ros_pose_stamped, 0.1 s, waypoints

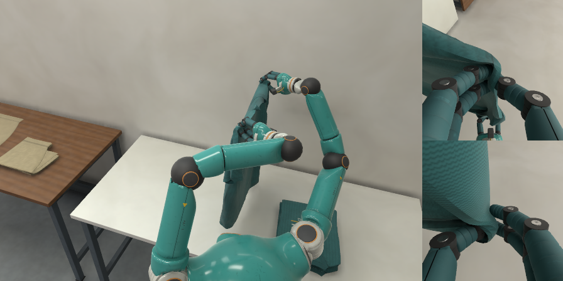R 627 -311 680, 89 35 -29, 19 28 94, 0, tips 0 -8 146, 12 4 148, -12 4 147. L 338 -99 677, 94 25 -24, 18 25 95, 0, tips 0 4 147, 12 -7 147, -12 -6 148. Base. Camera -535 283 1319, 77 -24 -60, -28 -96 2
right_pose: {position: {x: 0.6274, y: -0.3108, z: 0.6801}, orientation: {x: 0.384, y: 0.704, z: 0.459, w: 0.382}}
right_gripper: {position: 0.0000}
right_thumb: {thumb_x: 0.0000, thumb_y: -0.0082, thumb_z: 0.1464}
right_index: {index_x: 0.0115, index_y: 0.0039, index_z: 0.1482}
right_middle: {middle_x: -0.0115, middle_y: 0.0035, middle_z: 0.1467}
left_pose: {position: {x: 0.3384, y: -0.0987, z: 0.6768}, orientation: {x: 0.416, y: 0.669, z: 0.449, w: 0.421}}
left_gripper: {position: 0.0000}
left_thumb: {thumb_x: 0.0000, thumb_y: 0.0041, thumb_z: 0.1466}
left_index: {index_x: 0.0115, index_y: -0.0066, index_z: 0.1472}
left_middle: {middle_x: -0.0115, middle_y: -0.0058, middle_z: 0.1484}
base: {forward: 0.0000, left: 0.0000, turn_left: 0.000}

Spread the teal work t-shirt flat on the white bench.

right_pose: {position: {x: 0.6268, y: -0.3107, z: 0.6804}, orientation: {x: 0.384, y: 0.704, z: 0.459, w: 0.382}}
right_thumb: {thumb_x: 0.0000, thumb_y: 0.0094, thumb_z: 0.1376}
right_index: {index_x: 0.0115, index_y: -0.0122, index_z: 0.1403}
right_middle: {middle_x: -0.0115, middle_y: -0.0081, middle_z: 0.1412}
left_pose: {position: {x: 0.3377, y: -0.0983, z: 0.6772}, orientation: {x: 0.417, y: 0.670, z: 0.448, w: 0.420}}
left_thumb: {thumb_x: 0.0000, thumb_y: -0.0137, thumb_z: 0.1372}
left_index: {index_x: 0.0115, index_y: 0.0074, index_z: 0.1408}
left_middle: {middle_x: -0.0115, middle_y: 0.0102, middle_z: 0.1409}
base: {forward: -0.0021, left: 0.0016, turn_left: 0.000}
